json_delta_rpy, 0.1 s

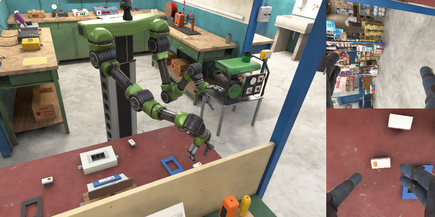R 789 -119 101, 0 0 -100, -17 -99 0, 60, tips 0 -39 146, 12 38 146, -12 38 146. L 621 220 231, 97 0 -26, -26 0 -97, 126, tips 0 75 145, 12 -74 147, -12 -74 147. Base. Camera 1279 -858 921, -61 59 -54, 67 74 4

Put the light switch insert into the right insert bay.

{"right": {"position": {"x": -0.2, "y": -0.1, "z": -1.1}}, "left": {"position": {"x": -0.1, "y": 0.0, "z": -0.8}}}
